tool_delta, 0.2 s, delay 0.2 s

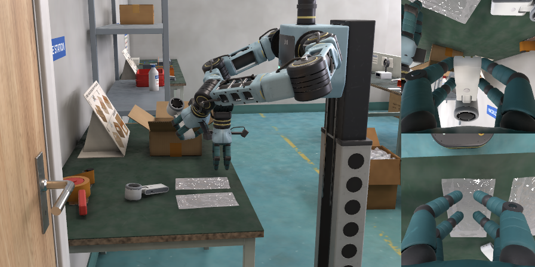R 68 511 1568, -1 100 0, 6 0 -100, 15, tips 19 -16 131, 19 15 131, -19 15 131, -19 -15 131. L -46 364 1465, -32 64 70, -88 8 -47, 30, tips 18 22 130, 19 -24 131, -19 -25 131, -19 22 131. Base. Camera 1328, 0 25 97, 100 1 0

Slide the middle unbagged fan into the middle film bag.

R500500501500500500501t500500500i500500500m500500500r500500500 L499489466514486520485t500471486i500546471m500547471r500456472 B500500500
